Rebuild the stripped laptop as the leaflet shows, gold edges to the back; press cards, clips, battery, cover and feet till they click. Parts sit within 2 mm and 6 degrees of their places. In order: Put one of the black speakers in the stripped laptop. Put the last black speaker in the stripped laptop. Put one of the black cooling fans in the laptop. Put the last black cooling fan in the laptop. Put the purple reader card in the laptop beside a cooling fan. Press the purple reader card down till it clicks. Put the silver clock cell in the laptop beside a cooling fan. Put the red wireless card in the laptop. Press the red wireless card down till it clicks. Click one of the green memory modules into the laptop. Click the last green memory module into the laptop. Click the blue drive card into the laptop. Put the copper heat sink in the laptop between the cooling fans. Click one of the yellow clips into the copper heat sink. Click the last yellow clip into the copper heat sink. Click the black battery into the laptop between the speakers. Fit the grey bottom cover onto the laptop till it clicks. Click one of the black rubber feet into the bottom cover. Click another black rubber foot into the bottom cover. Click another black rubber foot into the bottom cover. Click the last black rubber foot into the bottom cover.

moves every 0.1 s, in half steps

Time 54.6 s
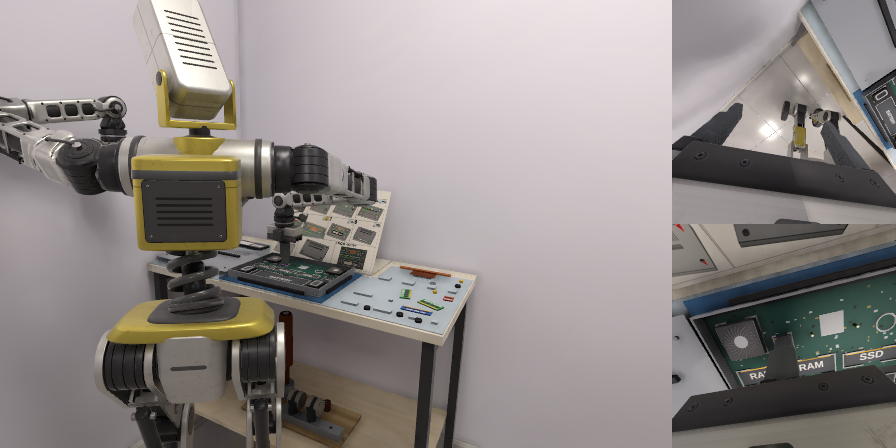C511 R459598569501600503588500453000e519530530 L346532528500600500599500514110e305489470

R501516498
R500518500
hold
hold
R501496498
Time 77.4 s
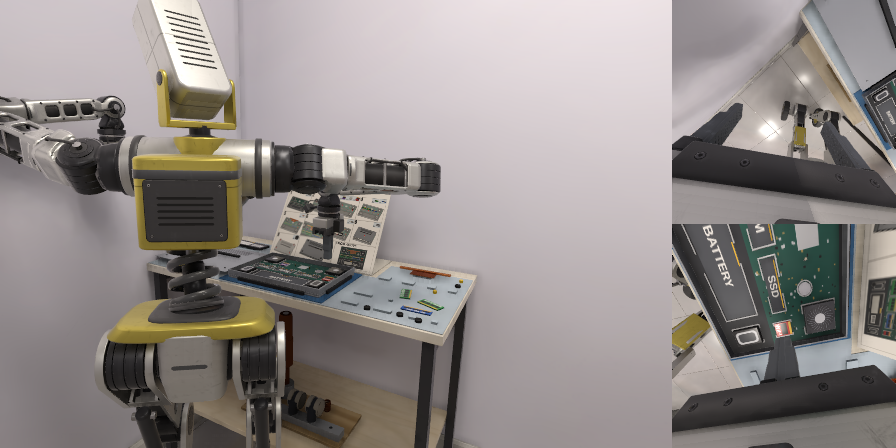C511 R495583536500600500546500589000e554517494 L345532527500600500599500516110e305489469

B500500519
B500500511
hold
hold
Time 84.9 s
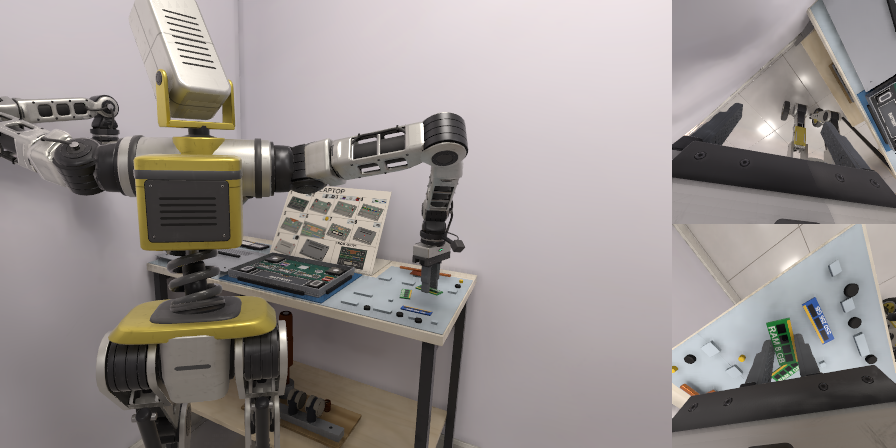C511 R564590500501600500431501428029e550493442 L343532525500600500598500518110e305489465

R436458533499440502500
R424480541497436501500
R421494544498436499500
R419500544500436500500e518516537
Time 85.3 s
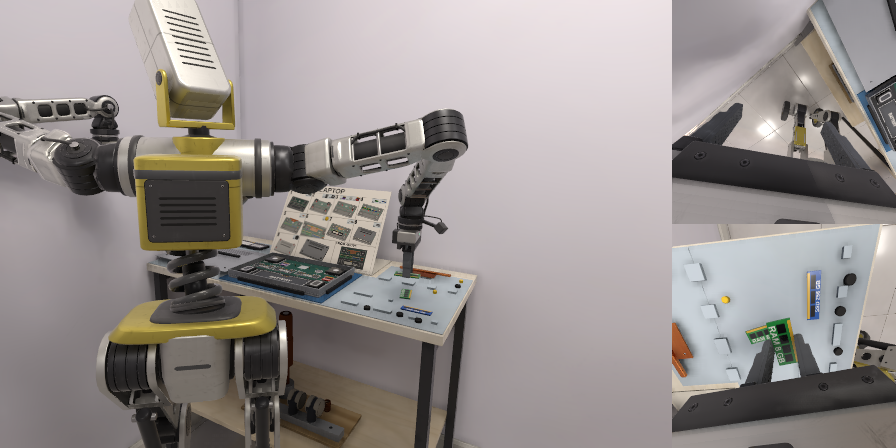C511 R549584508501600500471500404029e552492446 L343532525500600500598500518110e305489465

R420502542501438503500
R419500544501438503500
R419500544500438500500
R419500544500436500500
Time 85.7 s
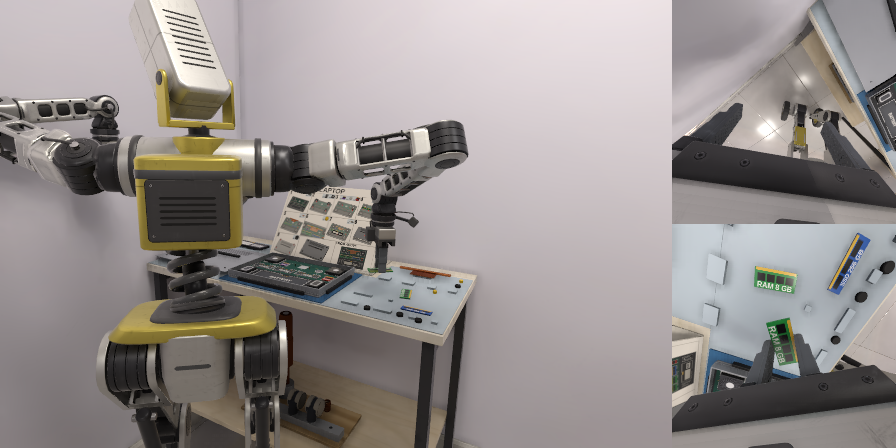C511 R531584517500600500518500402029e555497457 L343532525500600500598500518110e305489465

R419500544500436500500
R419500544500436500500
R421502542500438500500
R420502542499438502500
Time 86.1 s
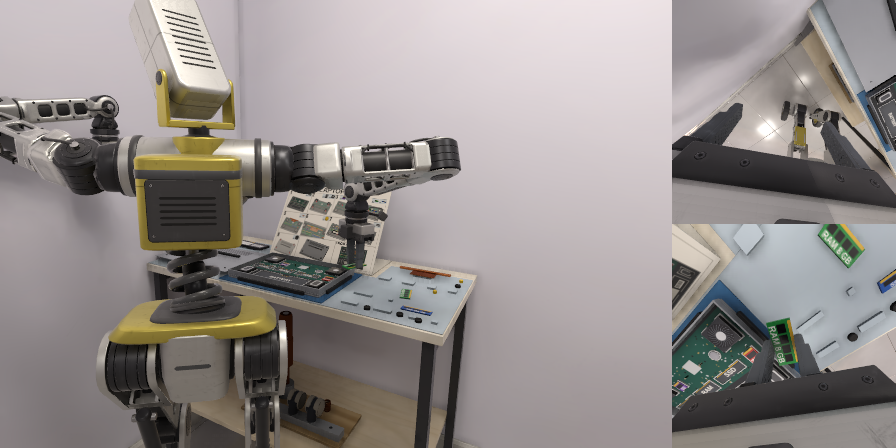C511 R514585526500600500562500421029e557505475 L343532525500600500598500518110e305489465

R419500544500438500500
R421500544502438501500
R421500544502438501500
R419500544500436500500
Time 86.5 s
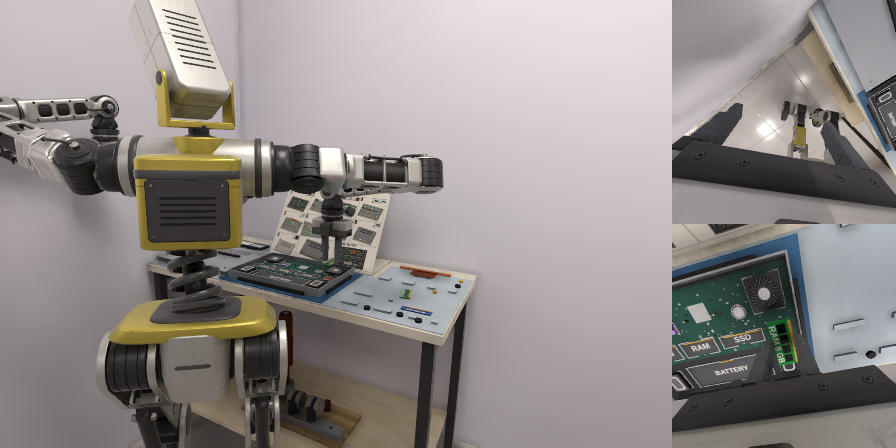C511 R496585536500600500591500458029e554516494 L343532525500600500598500518110e305489465

R419500544500436500500e456538590
R419500544500438500500e452528586
R421498544502438501500
R420500542502436501500
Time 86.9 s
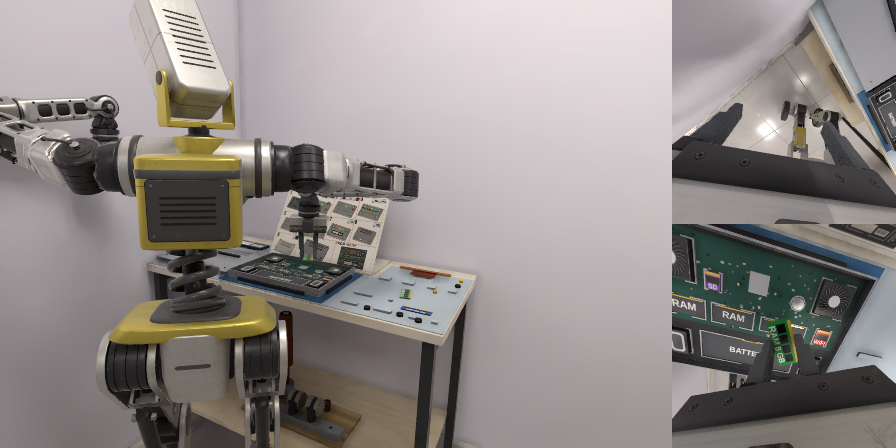C511 R478585545500600500600500505029e543523513 L343532525500600500598500518110e305489465

R420500542500436500500
R419500544500438500500
R421500544500438500500
R421502542502436501500
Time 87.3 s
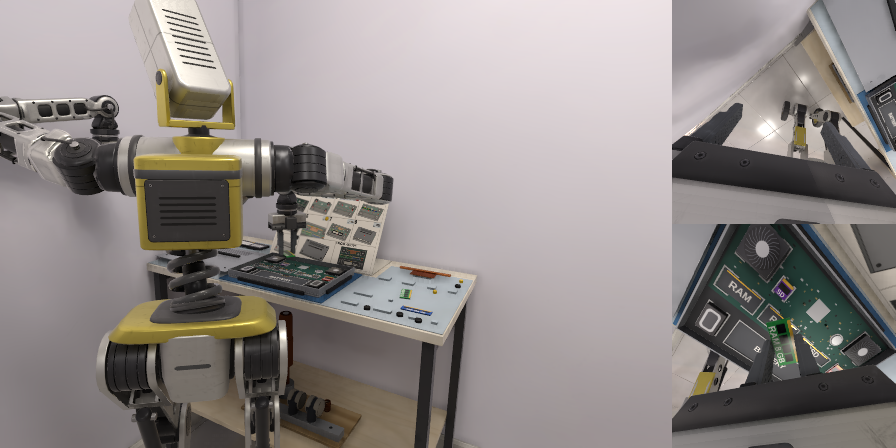C511 R461585554500600500587500550029e528528527 L343532525500600500598500518110e305489465

R421506542502438501500
R427516538502442501500
R438524534500448500500
R460532521500462500500e459504518
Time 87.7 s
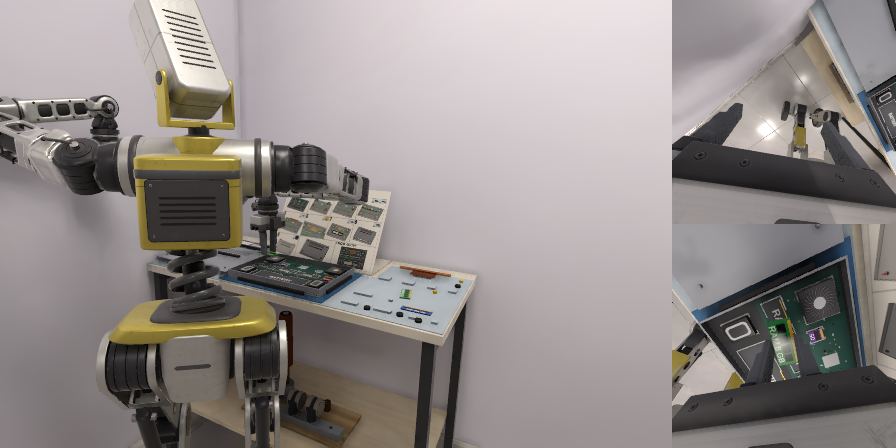C511 R445588562500600500557500582029e512530536 L343532525500600500598500518110e305489465

R479534511502476501500e477506508
R494524504502488501500
hold
hold
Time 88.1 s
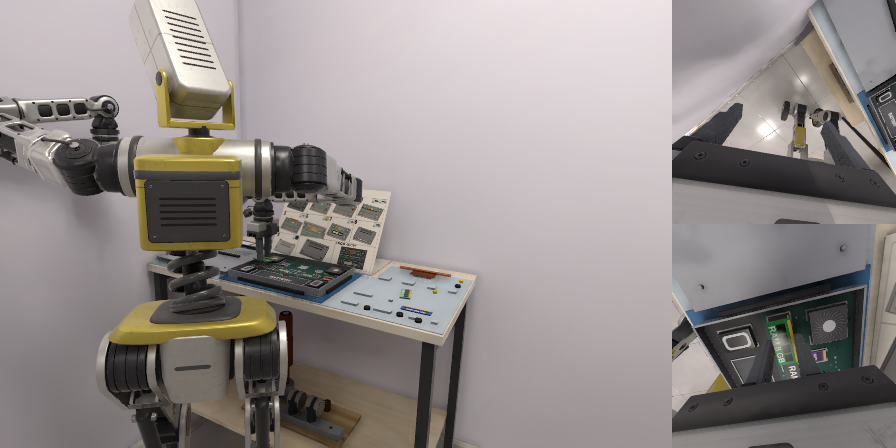C511 R442593564500600500547500588029e509531537 L343532525500600500598500518110e305489465

hold
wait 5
R500508500501500496500
R502516501504500495500
R500520500504500495500
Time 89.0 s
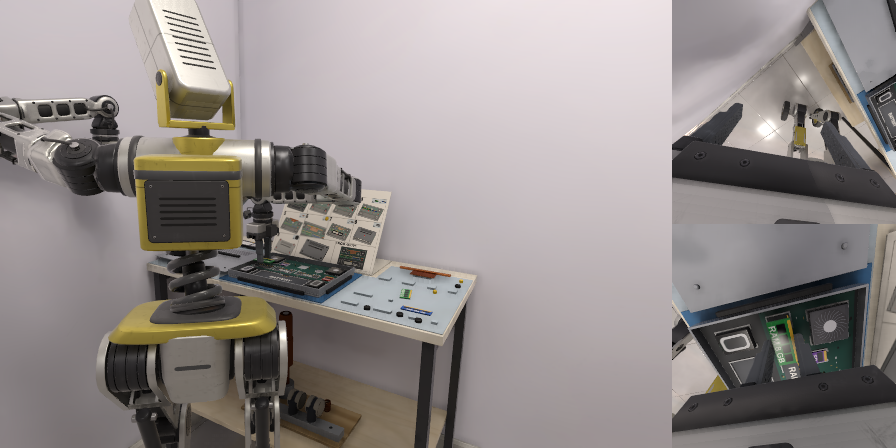C511 R443594564502600502548498588029e508532537 L343532525500600500598500518110e305489465

R500518500
R500514500501500498500
R502510501
R500508500
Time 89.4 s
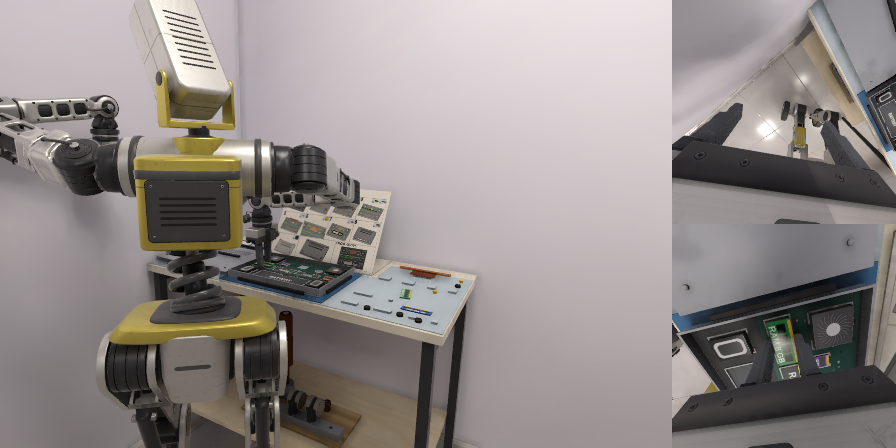C511 R443597564504600503548496588029e508533537 L343532525500600500598500518110e305489465

hold
R498502499501500498500
R496502499
R496502499497500503500
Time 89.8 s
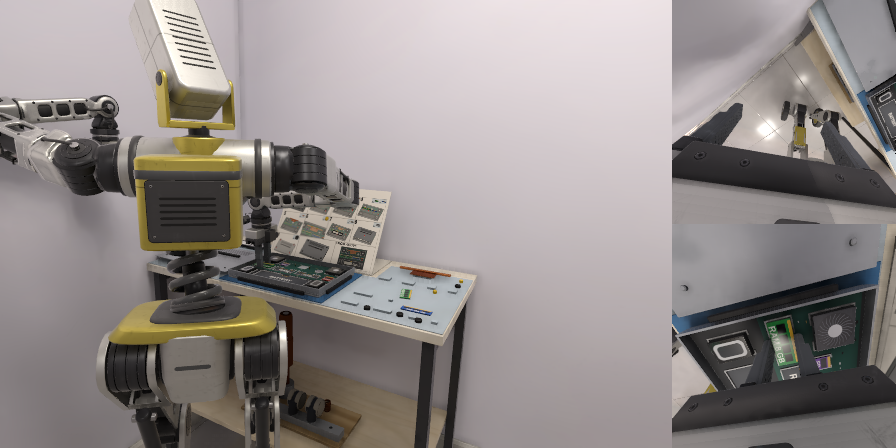C511 R442598564504600503548495588029e507533537 L343532525500600500598500518110e305489465

R498504499495500509500
R500510500
R500514500499500504500
R500518500
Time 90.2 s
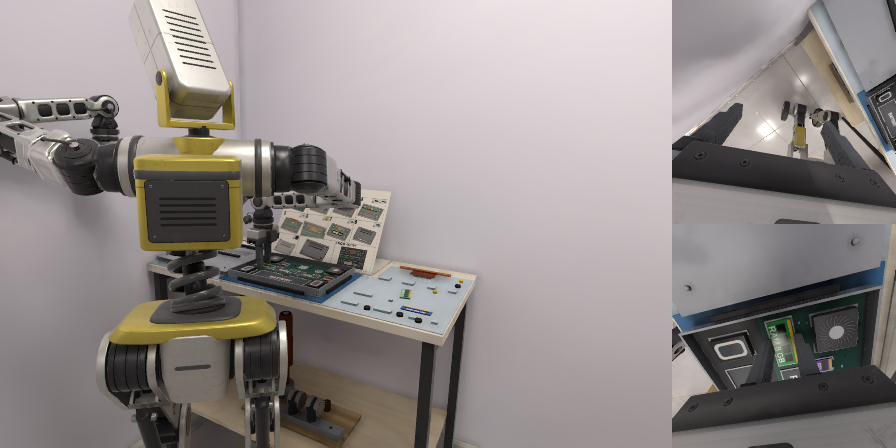C511 R442598564500600500548500588029e508534536 L343532525500600500598500518110e305489465

R500522500
R500522500
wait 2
R500510500
R500502500498500499510
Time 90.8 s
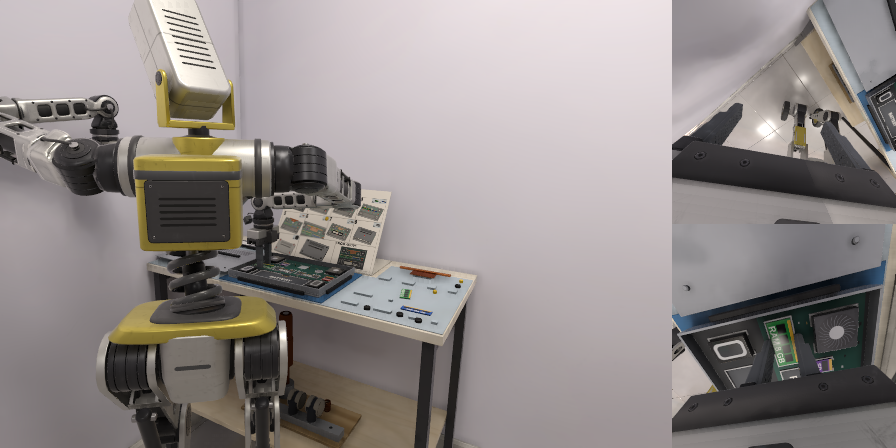C511 R442599564500600501548500588029e508534536 L343532524500600500598500518110e305489465

R500500500500500500507
hold
hold
R500496500
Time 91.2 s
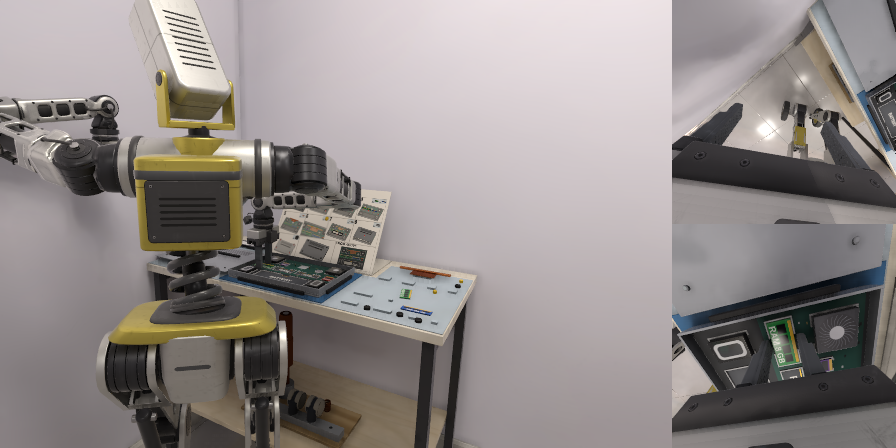C511 R442599564500600500548500588036e508534536 L343532525500600500598500518110e305489465

R500478500
R505456498500502500504
R530444488500512500500
R559446474498524499500
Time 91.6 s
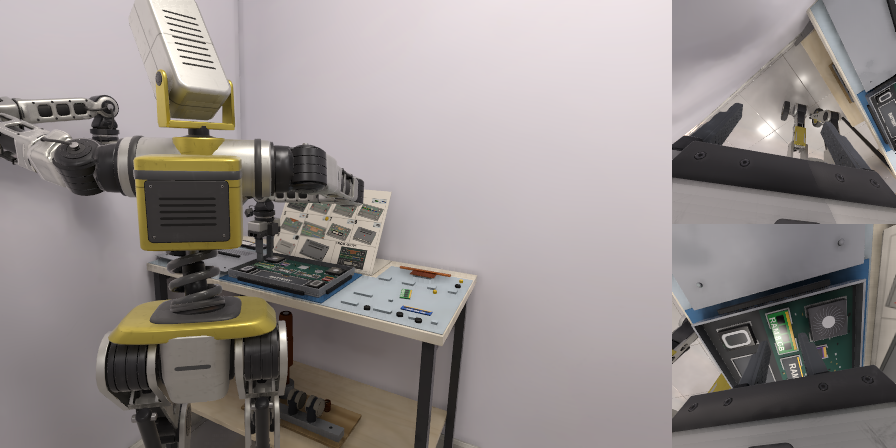C511 R445591563500600501551499586040e512531536 L343532525500600500598500518110e305489465

R590466462500534500500
R608490454500538500500e600478440
R618500449497540501500
R619500447497542501500
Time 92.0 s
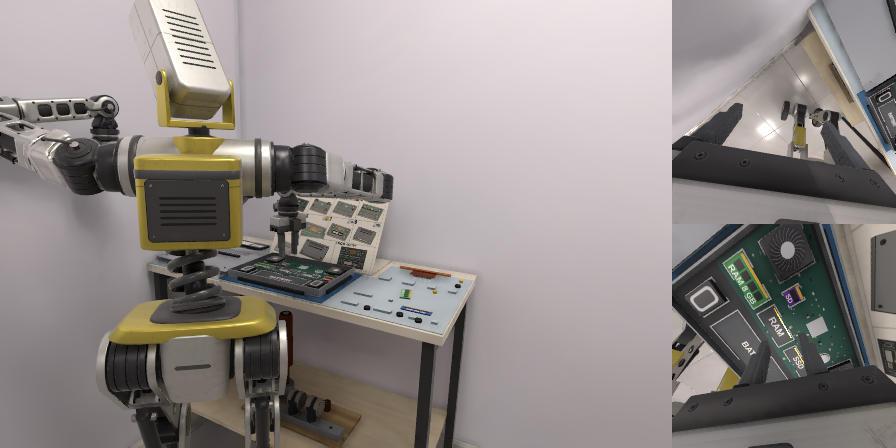C511 R467586554500600500572500569040e533526523 L343532525500600500598500518110e305489465

R619502447498542499500
R618502449501540498500
R618502449500540500500
R618500449498540499500
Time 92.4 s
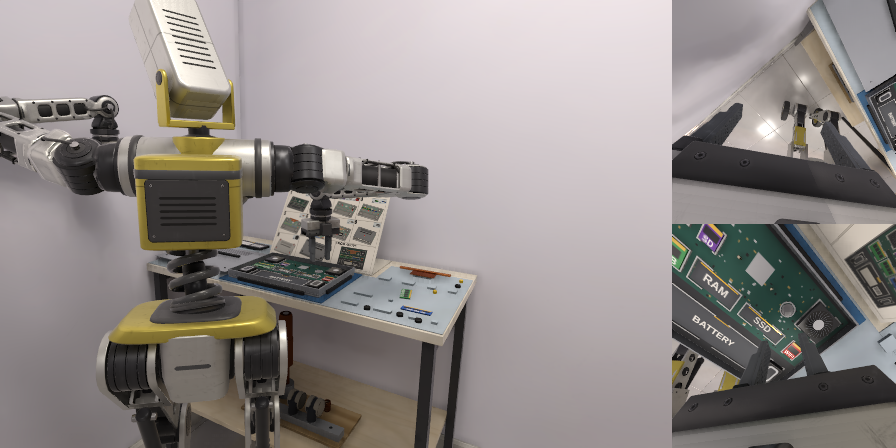C511 R493587543500600501590500544040e551519501 L343532525500600500598500518110e305489465

R618500449498542499500
R616500449500542500500
R618500449500540500500
R618500449498540499500e505452399
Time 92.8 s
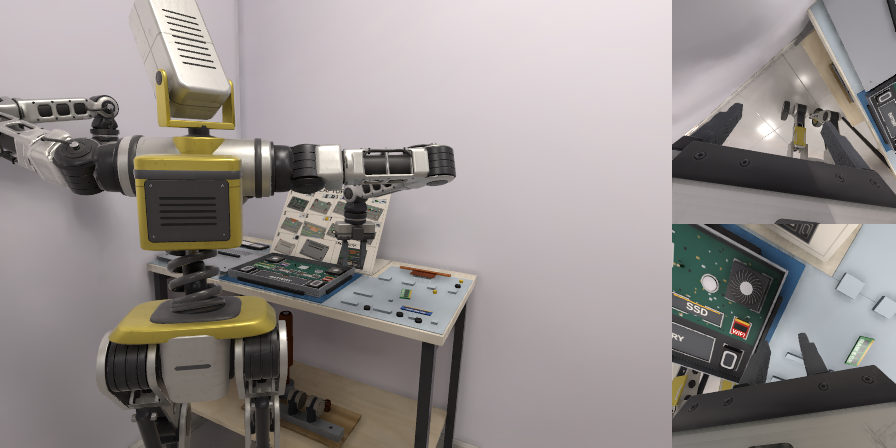C511 R518587532499600500599500514040e557506476 L343532525500600500598500518110e305489465

R618500449498540499500e496460404
R616502450500540500500e491466419
R609508452500538500500
R595514460501534498500
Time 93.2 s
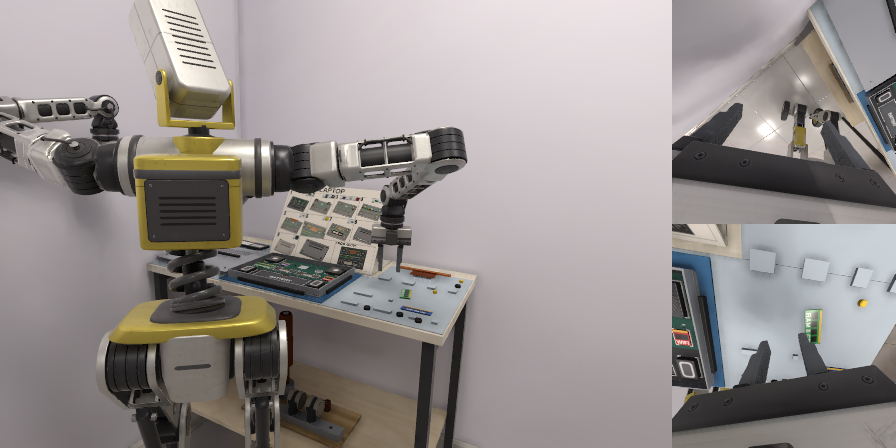C511 R540587523499600500599501488040e556499458 L343532525500600500598500518110e305489465

R567522472499524497500
R535524486498512499500
R513518494500504500500
R504508500
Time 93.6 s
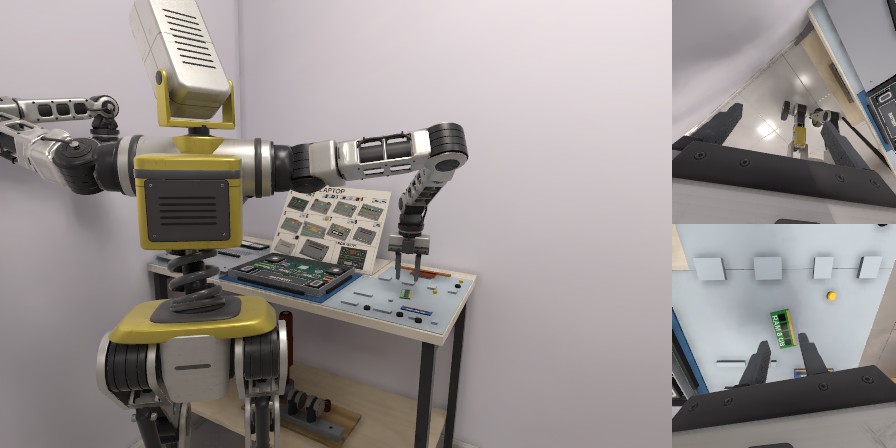C511 R553592517500600500596500473040e555497457 L343532525500600500598500518110e305489465

R500502500
hold
hold
R500500500
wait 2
R500516500
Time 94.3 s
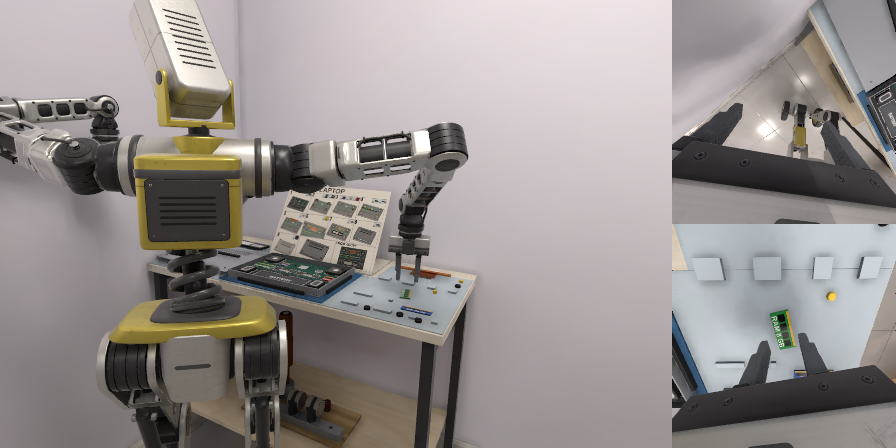C511 R553592517500600500596500473040e555497457 L343532525500600500598500518110e305489465

R500532500
R500540500
R499536502
R499528502
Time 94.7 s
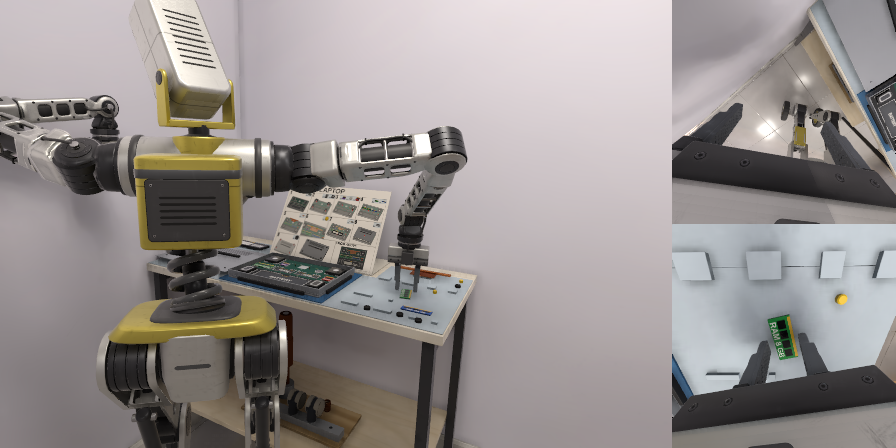C511 R553600518500600500596500473040e556499461 L343532525500600500598500518110e305489465

R500520500
R501512498
hold
hold
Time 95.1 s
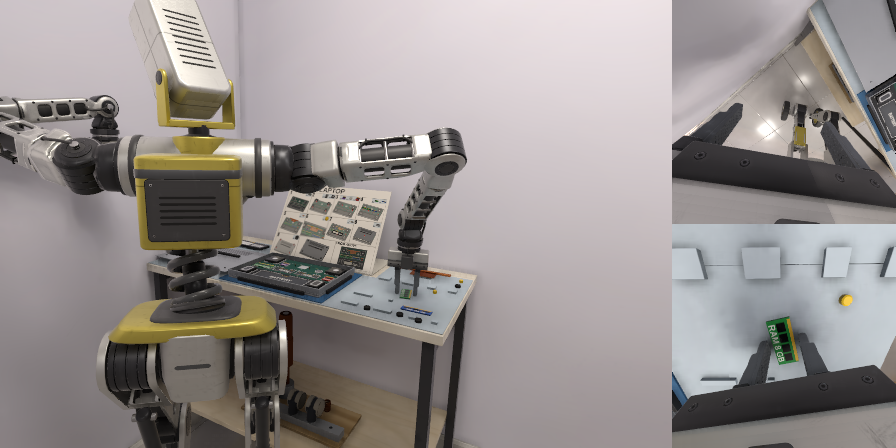C511 R553602517500600500596500473040e557500463 L343532525500600500598500518110e305489465

R499500502500500500481
hold
R500500500
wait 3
R500482500
